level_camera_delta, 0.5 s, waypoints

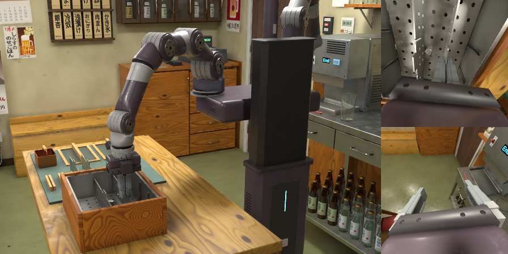R 513 283 2161, -15 50 86, 92 -24 30, 94. L -202 558 1219, 0 100 0, 91 0 41, 6. Base. Camera 1464, 0 28 96, 100 0 0

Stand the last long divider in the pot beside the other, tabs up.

R500500500 L500506501500500500520 B500500500
